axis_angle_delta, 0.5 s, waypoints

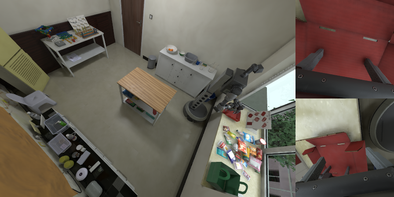R 369 -88 741, 31 7 -95, -95 0 -31, 108. L 479 69 636, 0 10 -99, 100 1 0, 110. Base. Camera -523 -1715 2180, -24 50 -83, 80 59 12

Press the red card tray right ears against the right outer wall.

right position: 3.3 0.1 -1.8; rotation: -0.47 0.88 -0.01 2.8; gripper: 11.0
left position: -0.2 0.1 -1.0; rotation: 0.41 0.63 -0.66 0.1
base: 0.0 0.0 0.0
